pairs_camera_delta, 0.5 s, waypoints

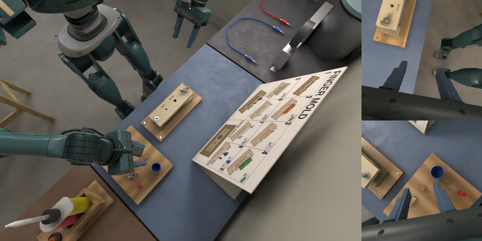R -123 107 569, 40 24 89, 18 93 -33, 44. L 7 -293 661, -32 64 70, -74 -63 24, 56. Base. Camera 672, -2 -34 -94

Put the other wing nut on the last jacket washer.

R: position x=-32 y=+64 z=+7 rotation rx=+0.6 ry=+6.1 rz=+0.4 | L: position x=+0 y=+0 z=+0
